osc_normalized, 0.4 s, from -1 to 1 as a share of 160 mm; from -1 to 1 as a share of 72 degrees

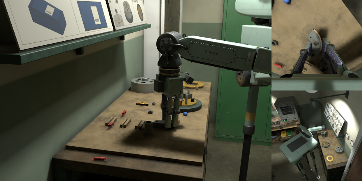R 631 110 897, 0 0 -100, -10 99 0, 30. Camera 995 932 1244, -28 -92 -27, -95 30 -1

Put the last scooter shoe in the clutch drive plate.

[-0.008, -0.005, 0.056, 0.000, 0.000, 0.000, 0.65]
